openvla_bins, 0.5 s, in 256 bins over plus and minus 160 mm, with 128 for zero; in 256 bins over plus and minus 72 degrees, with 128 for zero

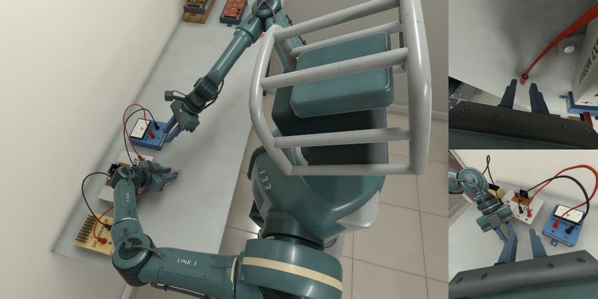R -189 -53 905, -64 63 45, -43 -77 47, 26. L -198 89 983, 52 -1 86, -67 -62 40, 27. Base. Camera 909, -5 -51 -86

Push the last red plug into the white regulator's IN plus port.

128 128 128 128 128 128 61 129 131 135 128 129 128 63 128 128 128
